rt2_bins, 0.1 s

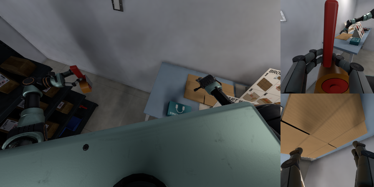R 406 -601 90, 24 -54 -81, 95 30 8, 126, tips 0 -75 146, 12 74 147, -12 74 147. L 550 299 268, 21 -96 -19, -97 -18 -15, 16, tips 0 17 145, 12 -16 146, -12 -16 146. Base. Camera 114 -12 787, 42 -8 -90, -19 -98 0

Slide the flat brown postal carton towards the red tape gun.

0 124 118 118 124 129 121 0 128 128 128 128 128 128 128 128 128 128 128 128 128 128 128 252 128 128 128 128 128 128 128 128 128 128 128 128
